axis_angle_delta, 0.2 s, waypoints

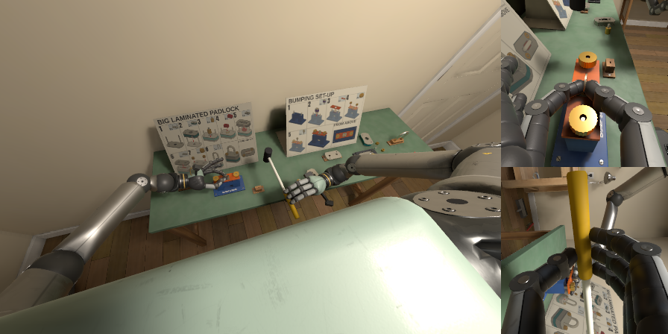R 299 -229 1000, -15 99 -4, -4 4 100, 12, tips 0 -16 144, 23 13 146, 0 13 147, -23 13 146. L 484 -2 952, 1 -95 -31, -100 0 -3, 0, tips 0 8 144, 23 -78 145, 0 -6 146, -23 -77 145. Base. Head -16 58. Camera 120 -21 1600, 50 -15 -85, -28 -96 0

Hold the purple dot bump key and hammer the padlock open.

right position: 4.5 -7.1 -2.2; rotation: 0.39 0.00 0.92 0.3; gripper: 0.0; thumb: 0.0 2.2 -1.1; index: 0.0 -1.0 -0.4; middle: 0.0 -1.2 -0.5; ring: 0.0 -0.9 -0.3
left position: 0.0 0.0 0.0; rotation: -0.97 0.06 -0.22 0.1; thumb: 0.0 -1.0 -0.5; index: 0.0 0.0 0.0; middle: 0.0 1.3 -0.6; ring: 0.0 0.0 0.1
base: 0.0 0.0 0.0
head: 0.1 -0.1
